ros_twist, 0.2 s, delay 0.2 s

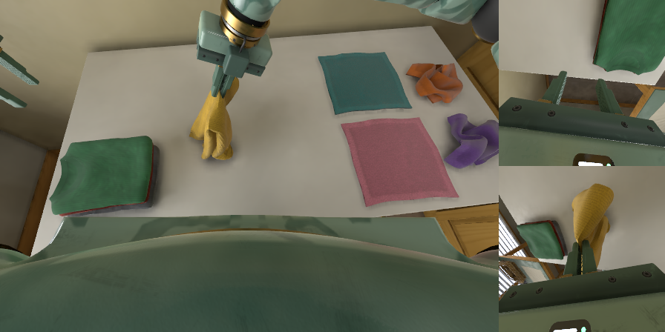R 426 63 994, -5 40 -92, 10 -91 -40, 4. L 436 479 982, -1 2 -100, -100 0 1, 52. Base. Head 0 69. Camera 145 0 1290, 36 0 -93, 0 -100 0

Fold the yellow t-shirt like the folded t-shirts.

right_twist: {linear: {x: 0.002, y: -0.004, z: 0.000}, angular: {x: 0.00, y: 0.00, z: 0.00}}
right_gripper: {position: 0.000}
left_twist: {linear: {x: 0.000, y: 0.000, z: 0.000}, angular: {x: 0.00, y: 0.00, z: 0.00}}
left_gripper: {position: 0.052}
cmd_vel: {linear: {x: 0.000, y: 0.000}, angular: {z: 0.00}}
head: {pan: 0.00, tilt: 0.00}
